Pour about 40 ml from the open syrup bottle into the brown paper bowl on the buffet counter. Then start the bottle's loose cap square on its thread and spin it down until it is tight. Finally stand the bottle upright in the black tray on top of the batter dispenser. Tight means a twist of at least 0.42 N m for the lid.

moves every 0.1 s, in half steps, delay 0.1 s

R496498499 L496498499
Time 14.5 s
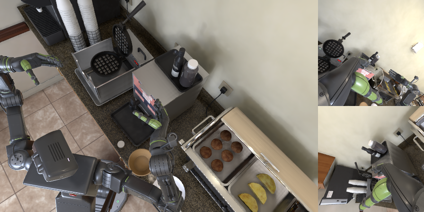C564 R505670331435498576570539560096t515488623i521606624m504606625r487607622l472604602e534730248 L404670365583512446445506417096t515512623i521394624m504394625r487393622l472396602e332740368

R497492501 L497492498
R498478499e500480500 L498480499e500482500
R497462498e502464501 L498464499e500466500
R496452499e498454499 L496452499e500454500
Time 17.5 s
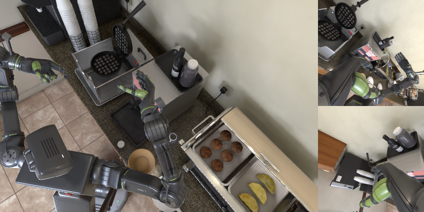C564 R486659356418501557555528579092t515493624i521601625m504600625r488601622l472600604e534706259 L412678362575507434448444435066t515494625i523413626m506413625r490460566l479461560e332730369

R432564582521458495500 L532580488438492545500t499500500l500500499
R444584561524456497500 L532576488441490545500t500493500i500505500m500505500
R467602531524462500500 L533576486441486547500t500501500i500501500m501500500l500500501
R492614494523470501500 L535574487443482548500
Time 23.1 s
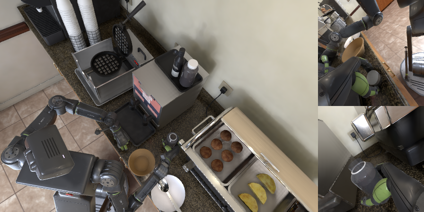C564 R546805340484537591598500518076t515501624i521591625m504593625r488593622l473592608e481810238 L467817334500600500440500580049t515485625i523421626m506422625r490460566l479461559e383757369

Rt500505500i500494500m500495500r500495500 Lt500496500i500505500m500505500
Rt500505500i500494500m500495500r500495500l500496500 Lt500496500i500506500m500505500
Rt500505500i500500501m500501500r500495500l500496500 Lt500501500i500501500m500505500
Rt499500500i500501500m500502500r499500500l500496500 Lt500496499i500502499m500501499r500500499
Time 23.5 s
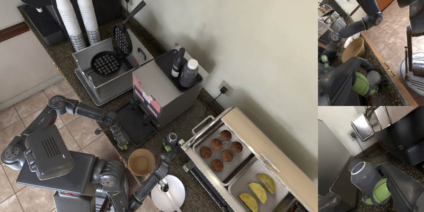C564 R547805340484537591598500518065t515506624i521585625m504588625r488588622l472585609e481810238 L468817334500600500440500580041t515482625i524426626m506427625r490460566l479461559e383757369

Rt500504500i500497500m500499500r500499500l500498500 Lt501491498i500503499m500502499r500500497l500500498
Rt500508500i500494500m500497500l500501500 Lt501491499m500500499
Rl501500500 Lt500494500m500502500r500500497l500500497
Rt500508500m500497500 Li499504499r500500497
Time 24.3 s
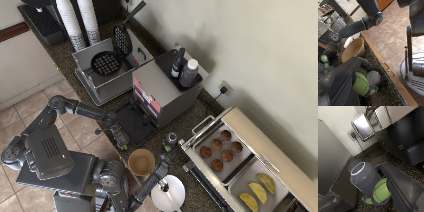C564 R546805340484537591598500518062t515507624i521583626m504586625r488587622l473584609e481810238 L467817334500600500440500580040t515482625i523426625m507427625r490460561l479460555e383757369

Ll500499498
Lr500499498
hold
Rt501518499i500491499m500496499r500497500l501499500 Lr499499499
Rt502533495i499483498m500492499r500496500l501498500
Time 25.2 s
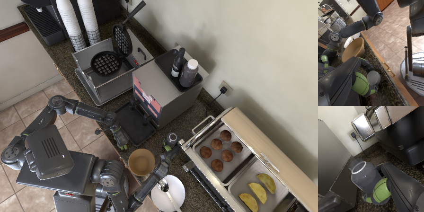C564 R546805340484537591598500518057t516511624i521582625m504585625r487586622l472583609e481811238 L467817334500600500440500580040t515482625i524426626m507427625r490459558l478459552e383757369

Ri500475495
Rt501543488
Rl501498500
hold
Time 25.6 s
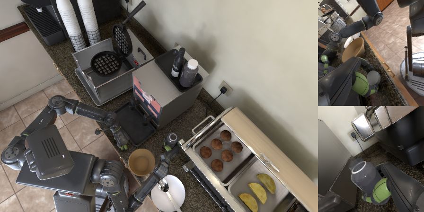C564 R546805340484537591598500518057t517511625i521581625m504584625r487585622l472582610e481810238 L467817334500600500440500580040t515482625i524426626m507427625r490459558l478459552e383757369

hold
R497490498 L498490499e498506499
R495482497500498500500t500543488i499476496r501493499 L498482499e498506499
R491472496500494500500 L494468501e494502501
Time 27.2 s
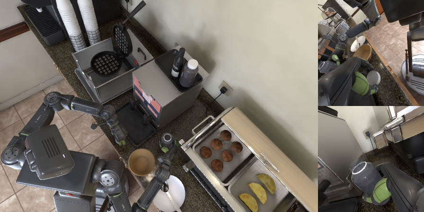C564 R537797336467544583590490542057t515511624i521581625m504584625r487585621l472582609e487799226 L465797336500600500440500580040t515482625i524426626m507427625r490459558l478459552e380750371

R461486486496468466500 L459440521500484500500
R466486486497468464500 L452442525500482500500
R470484484499468466500 L450444527499482502500
R475484483502468465500t500543488 L453446526499480502500
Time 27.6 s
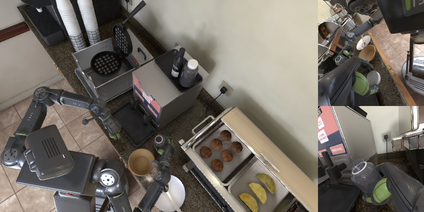C564 R529795332460555573572470563057t515510624i521581625m504584625r487585621l472582609e490792221 L457783341500600500430500572040t515482625i524426626m507427625r490459558l478459552e370742373

R478484483503468463500 L453446526500480500500
R479484481506470463500 L452444525500482500500
R480484479507470464500 L450444527500482500500
R481486478507470464500 L450444527500480500500
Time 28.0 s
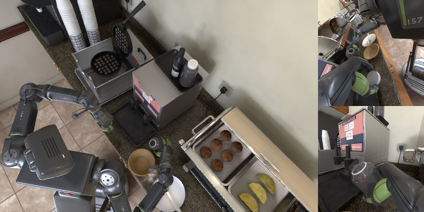C564 R524793328460564565544451575057t514510624i521580625m504584625r487585621l472582609e489794222 L447771347500600500420500561040t515482625i524426626m507427625r490459558l478459552e357735374

R483488479510470463500 L452446525500480500500
R483492479510470463500 L453446526500480500500
R485494480510470463500 L452446528499482502500
R486498478512470465500 L452444528500482500500
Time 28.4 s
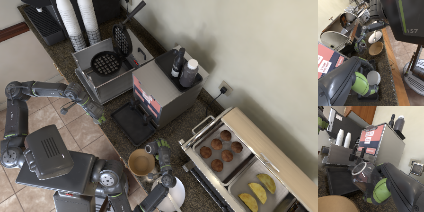C564 R521792324463570562511438577057t514510624i521580625m504584625r487585621l472582609e489798225 L436760353500600500412500548040t515482625i524426626m507427625r490459558l478459552e345728372

R486504478512472467500 L453446526500482500500
R486506481511478473500 L462458517500484500500
R490504486506484480500t504547486i500474495m501485497r500494500 L472470513500488500500
R494500491503490488500 L486482507
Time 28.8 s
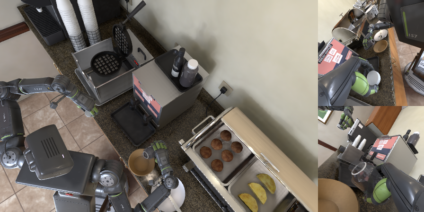C564 R518793320468572561482432571057t514510624i521580625m504584625r487585621l472582609e489800228 L427750358501600500407501536040t515482625i524426626m507427625r490459558l478459552e335723368

L493492503
hold
hold
hold
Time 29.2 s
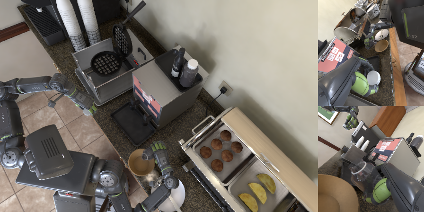C564 R518794319468573561478432570057t516510624i522580625m504583625r487584622l472582609e489801229 L427748359501600500406501535040t515482625i524426626m507427625r490459558l478459552e333723368

hold
L497500498
L497500498
hold
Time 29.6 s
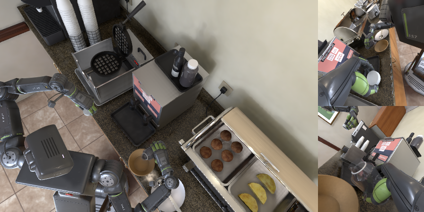C564 R518794319468573561478432570057t516510624i522580625m504583625r487584622l472582609e489801228 L426748359500600500406501535040t515482625i524426626m507427625r490459558l478459552e333723368

L496498499
hold
hold
Lt502492499i499505499m500502500r500499499
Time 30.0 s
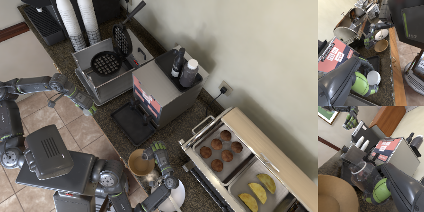C564 R518794319468573561478432570057t516510624i522580625m504583625r487584622l472582609e489801228 L426748359500600500406501535040t515482625i524426626m507427625r490459558l478459552e333723367

hold
hold
R498494499506500492500
R500490500514500483500
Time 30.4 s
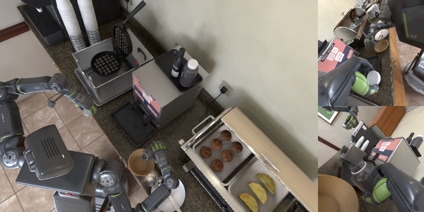C564 R518794319469573561477432569057t517510624i522580625m504583625r487584622l472582609e489801228 L426748359500600500406501535040t516482625i524426625m507427625r490458557l478459552e333723367

R500484500516500480500
R497480498516500480500
R497484498509500487500
hold
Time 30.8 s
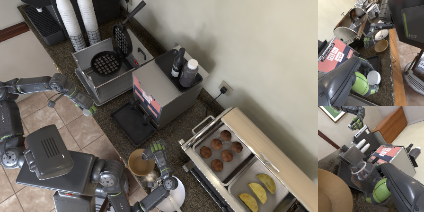C564 R519791320479569570467428561057t517510624i522580625m504583625r487584622l472582609e486804231 L426748359500600500406501535040t516482625i524426625m507427625r490458557l478459552e333723367

R498494499 Lt500492499
R498496499500500500500
hold
R497496498
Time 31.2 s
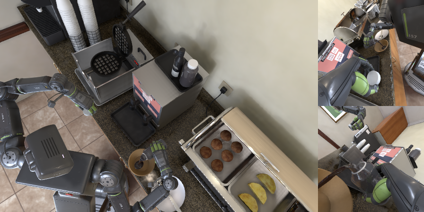C564 R519791320479569570467428561057t517510624i522580625m504583625r487584622l472582609e486804231 L426748359500600500406501535040t515482625i524427625m507427625r490458557l478459552e333723367

hold
hold
hold
R498496499499500502500
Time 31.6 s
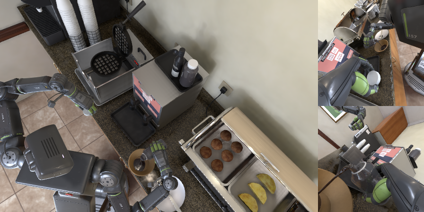C564 R519791320479569570467428561057t517510624i522580625m504583625r487584622l472582609e486804231 L426748359500600500406501535040t515482625i524427625m507427625r490458557l478459552e333723367

R498504499492500509500
R498512499486500517500
R497510498485500519500
R497502498488500514500
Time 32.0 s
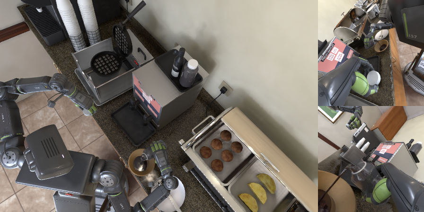C564 R519793320473571565474430566057t517510624i522580625m504583625r487584622l472582609e488803230 L426748359501600500406501535040t515482625i524427625m507427625r490458557l478459552e333723367

R497498498493500507500
hold
hold
R498494499
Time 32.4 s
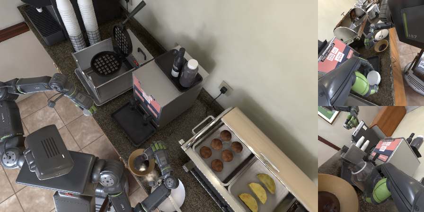C564 R518794319469573561477432569057t517510624i522580625m504583625r487584622l472582609e489801229 L426748359500600500406501535040t515482625i524427625m507427625r490458557l478459552e333723367

hold
hold
hold
hold
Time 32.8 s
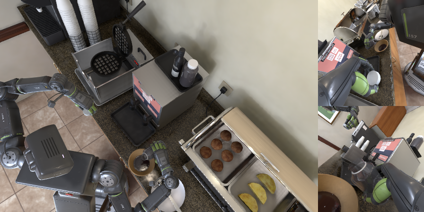C564 R518794319469573561477432569057t517510624i522580625m504583625r487584622l472582609e489801229 L426748359500600500406501535040t515482625i524427625m507427625r490458557l478459552e333723367

hold
hold
hold
hold
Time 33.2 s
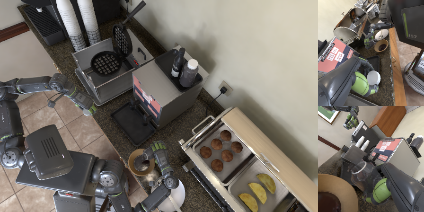C564 R518794319469573561477432569057t517510624i522580625m504583625r487584622l472582609e489801229 L426748359500600500406501535040t515482625i524427625m507427625r490458557l478459552e333723367

Lt499492499
hold
hold
hold
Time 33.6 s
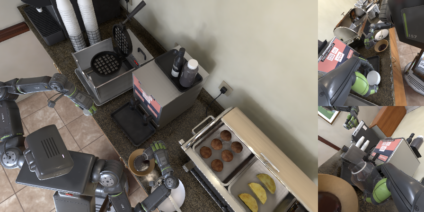C564 R518794319469573561477432569057t517510624i522580625m504583625r487584622l472582609e489801229 L426748359500600500406501535040t514481624i524427625m507427625r490458557l478459552e333723367

R483484493492498504500
R466470486484494509500e513470473 Lt502493499i500504499m500503499
R450456485477490513500e526456465
R439448487470488519500e539450471
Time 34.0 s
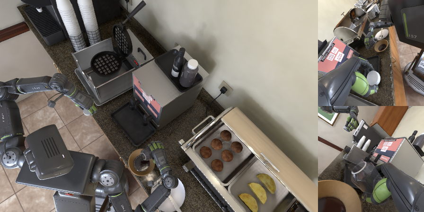C564 R514790318464576554478436574057t517510624i522580625m504583625r487584622l472582609e490798226 L426748359500600500406501535040t514481624i524427625m507427625r490458557l478459552e333723367

R434444494467484521500e551464493
R435446500465482523500e560474511
R438450509467482521500e567482529
R440452517467482521500e576478534
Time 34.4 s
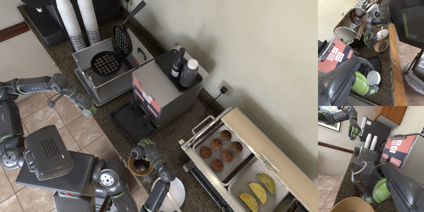C564 R499779316446579529477454586057t517510624i522580625m504583625r487584622l472582609e501790224 L426748359501600500406501535040t515482624i524427625m507427625r490458557l478459552e333723367

R439454529467484524500e585460536
R437460540469486525500
R432466551471488529500
R432472561474492531500
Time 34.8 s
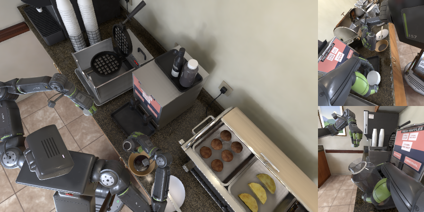C564 R485771322431572502473471592057t517510624i522580625m504583625r487585622l472582609e519781233 L426748359500600500406500535040t515482624i524427625m507427625r490458557l478459552e333723367

R431484569479498534500
R431496574485506536500e551456556
R430506576491512535500
R431514569495516533500
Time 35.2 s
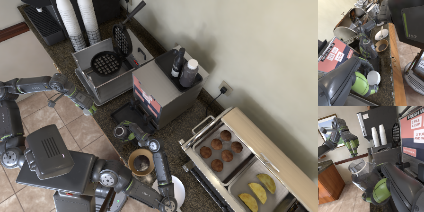C564 R469768337414551492478479595057t516510624i522580625m504583625r487585622l472582609e534771247 L426748360500600500406500535040t515482624i524427625m507427625r490458557l478459552e333723367

R443518553499516526500
R455518537501514520500
R460516531502514516500
R461514529501512513500e511496548
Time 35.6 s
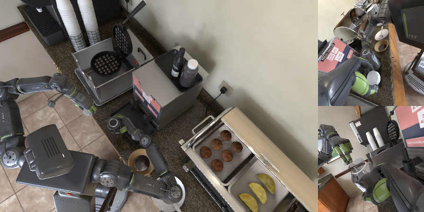C564 R457772349406534499492479597057t516510624i522580625m504583625r487585622l472582609e540765258 L426748359500600500406501535040t515482624i524427625m507427625r490458557l478459552e333723367

R458516527502508508500e509506552
R457516524503506507500e503516553
R455514520501504506500
R456512519501502506500
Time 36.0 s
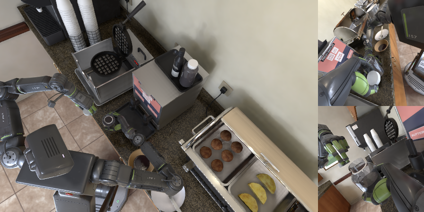C564 R448776355404527504498479598057t516510624i522580625m504583625r487585622l472582609e542767269 L426748359500600500406500535040t515482624i524427625m507427625r490458557l478459552e333723367

R457508514501498503500
R457508510498494499500
R468504508
R484500502499498497500
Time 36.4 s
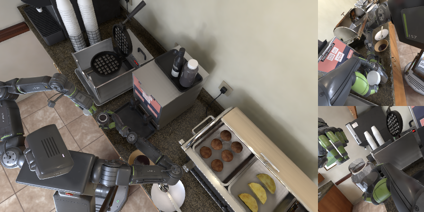C564 R439779358403525502496480598057t516510624i522580625m504583625r487585622l472582609e542768282 L426748359500600500406501535040t515482624i524427625m507427625r490458557l478459552e333723367

hold
R499496497
hold
hold
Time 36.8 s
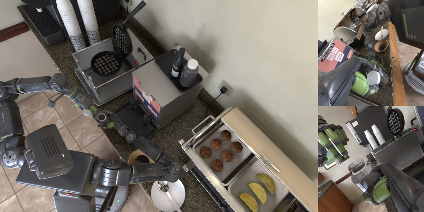C564 R438780358403526501496481598057t516510624i522580625m504583625r487585622l472582609e542766285 L426748359500600500406501535040t515482624i524427625m507427625r490458557l478459552e333723367

hold
hold
hold
hold
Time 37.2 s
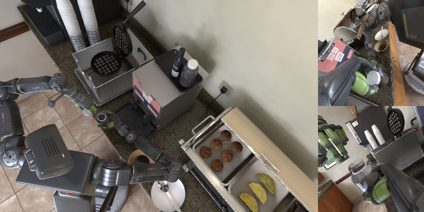C564 R438780358403526501496481598057t516510624i522580625m504583625r487585622l472582609e542766285 L426748359501600500406501535040t515482624i524427625m507427625r490458557l478459552e333723367

hold
hold
hold
hold
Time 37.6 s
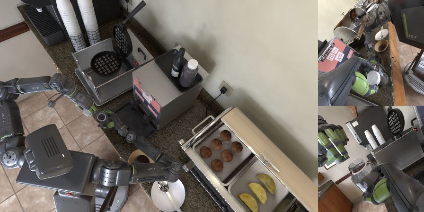C564 R438780358403526501496481598057t516510624i522580625m504583625r487585622l472582609e542766285 L426748359500600500406501535040t515482624i524427625m507427625r490458557l478459552e333723367

Lt502492499i499504500
R497496498
R489496498499496497500 L498498499
R483496500496494495500
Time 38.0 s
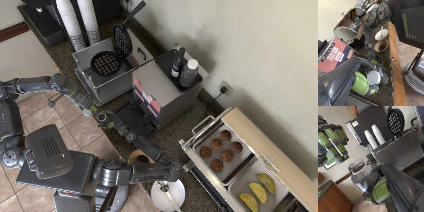C564 R438780358404526501495481598057t516510624i522580625m504583625r487585622l472582609e542766285 L426748359500600500406501535040t516481624i524426626m507427625r490458557l478459552e333723367

R479498503493492493500 L500498500
R478498504494492491500
R475496505492490490500 L500498500
R475496505492490490500 L500496500
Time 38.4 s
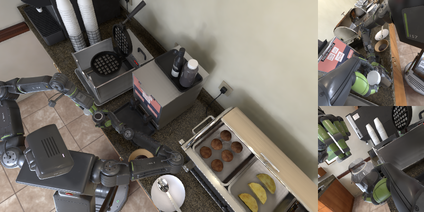C564 R433780359405531493488486598057t516510624i522580625m504583625r487585622l472582609e543758295 L427748360500600500406501535040t516481624i524426626m507427625r490458557l478459552e334723368

R473496504492490490500 L500496500
R473498504492488487500 L500496500t500492499
R472498505492488487500 L500498500
R471496507492488490500 L500498500
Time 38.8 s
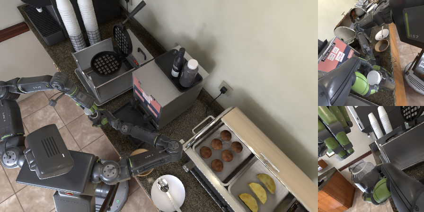C564 R428781360409537483479494598057t516510624i522580625m504583625r487585622l472582609e541746307 L427748361500600500406501535040t516481624i524426626m507427625r490458557l478459552e335722368

R481496504494494494500 L500498500
hold
R499496497501500498500
hold
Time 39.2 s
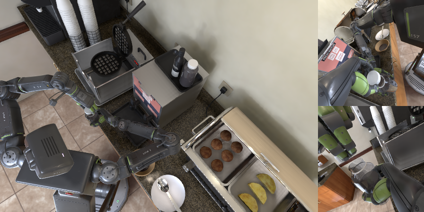C564 R425781361411540478475499597056t516510624i522580625m504583625r487585622l472582609e537740314 L428748361501600500406501535040t516481624i524426626m507427625r490458557l478459552e335722368

hold
hold
hold
Lt499493499
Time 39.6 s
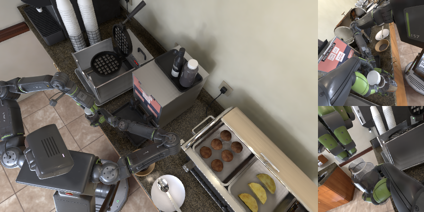C564 R425781360411540478475498597056t516510624i522580625m504583625r487585622l472582609e537740314 L428748361501600500406501535040t516481624i524426626m507427625r490458557l478459552e335722368

hold
hold
hold
hold
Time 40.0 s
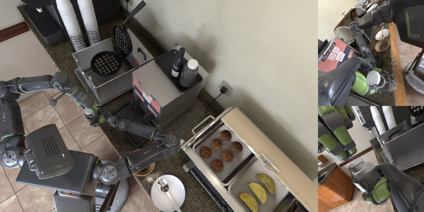C564 R425781360411540478475498597056t516510624i522580625m504583625r487585622l472582609e537740314 L428748361501600500406501535040t514481624i524426626m507427625r490458557l478459552e335722368

hold
hold
hold
hold
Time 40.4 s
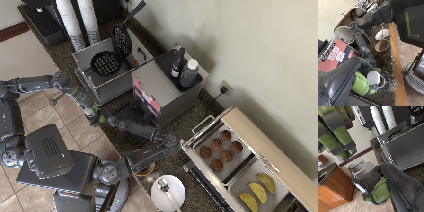C564 R425781360411540478475498597056t516510624i522580625m504583625r487585622l472582609e537740314 L428748361501600500406501535040t514481624i524426626m507427625r490458557l478459552e335722368

hold
hold
hold
hold
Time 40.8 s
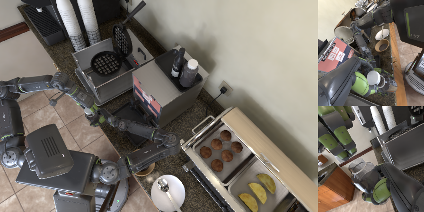C564 R425781360411540478475498597056t516510624i522580625m504583625r487585622l472582609e537740314 L428748361501600500406501535040t514481624i524426626m507427625r490458557l478459552e335722368

Lt502493499
hold
hold
hold
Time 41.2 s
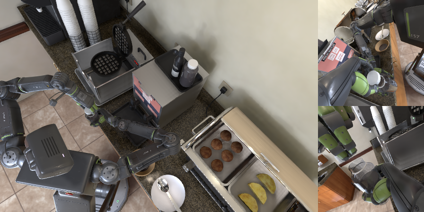C564 R425781360411540478475498597056t516510624i522580625m504583625r487585622l472582609e537740314 L428748361501600500406501535040t516481624i524426626m507427625r490458557l478459552e335722368

hold
hold
hold
hold
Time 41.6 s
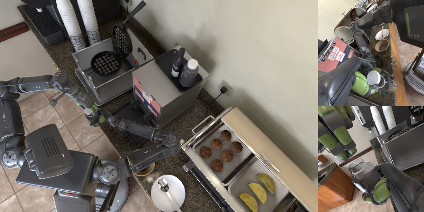C564 R425781360411540478475498597056t516510624i522580625m504583625r487585622l472582609e537740314 L428748361501600500406501535040t516481624i524426626m507427625r490458557l478459552e335722368

hold
hold
hold
hold
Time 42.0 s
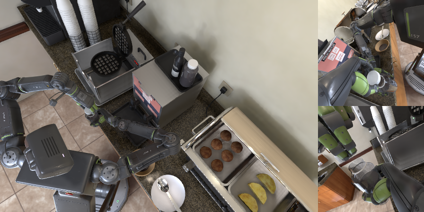C564 R425781360411540478475498597056t516510624i522580625m504583625r487585622l472582609e537740314 L428748361501600500406501535040t516481624i524426626m507427625r490458557l478459552e335722368

Lt499493499
L497500498t500490498i499506499m500504499
L494510501497500501500t500487498i499507499m500506499l500500499
L492520504494500501500r500499499
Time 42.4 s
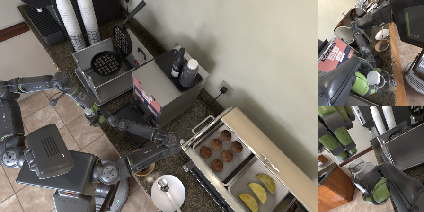C564 R425781360411540478475498597056t516510624i522580625m504583625r487585622l472582609e537740314 L428748361500600500406501535039t515481624i523426626m507427625r490458557l478459552e335723368

L495522504t501486497i500508498m499507498
L498520499
L498514496
L498512496
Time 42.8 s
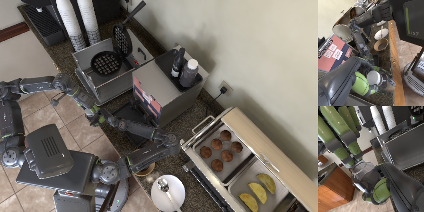C564 R425781361411540478475498597056t516510624i522580625m504583625r487585622l472582609e537740314 L427753362500600497406501535038t515481624i524427625m506428625r490457556l478459551e334726368

L498512496
L498510499
L498504499
hold
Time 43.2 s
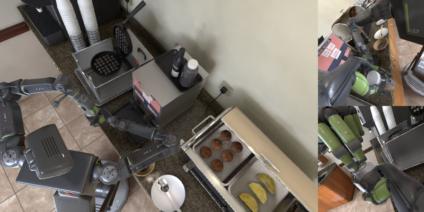C564 R425781360411540478475498597056t516510624i522580625m504583625r487585622l472582609e537740314 L427756362500600497406501535038t515481624i524427625m506428625r490457556l478459551e334727369

R498496496
hold
hold
hold
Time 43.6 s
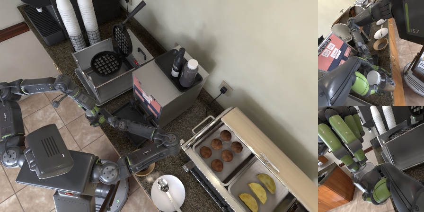C564 R425781360411540478475498597056t516510624i522580625m504583625r487585622l472582609e537740314 L427756362500600497406501535038t515481624i524427625m506428625r490457556l478459551e334727369

hold
L499498497
hold
hold
